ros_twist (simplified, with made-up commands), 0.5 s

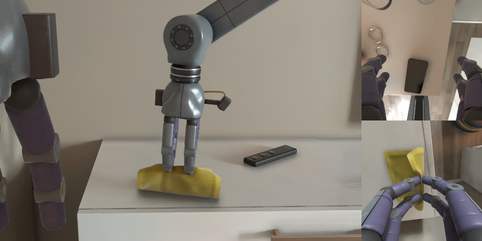R 469 -643 88, 5 -1 -100, 15 99 0, 0, tips 22 -10 176, 22 9 177, -22 10 176, -22 -10 177. L 617 -13 276, 0 0 -100, 0 -100 0, 151, tips 22 88 176, 22 -88 176, -22 -88 176, -22 88 176. Camera 513 212 444, -5 -95 -29, -100 5 1

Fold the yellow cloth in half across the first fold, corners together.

right_twist: {linear: {x: -0.014, y: -0.076, z: -0.003}, angular: {x: 0.00, y: 0.00, z: -0.05}}
right_gripper: {position: 0.000}
right_thumb: {thumb_x: 0.000, thumb_y: 0.000, thumb_z: 0.000}
right_index: {index_x: 0.000, index_y: 0.000, index_z: 0.000}
right_middle: {middle_x: 0.000, middle_y: 0.000, middle_z: 0.000}
right_ring: {ring_x: 0.000, ring_y: 0.000, ring_z: 0.000}
left_twist: {linear: {x: 0.000, y: 0.000, z: 0.000}, angular: {x: 0.00, y: 0.00, z: 0.00}}
left_gripper: {position: 0.151}
left_thumb: {thumb_x: 0.000, thumb_y: 0.000, thumb_z: 0.000}
left_index: {index_x: 0.000, index_y: 0.000, index_z: 0.000}
left_middle: {middle_x: 0.000, middle_y: 0.000, middle_z: 0.000}
left_ring: {ring_x: 0.000, ring_y: 0.000, ring_z: 0.000}
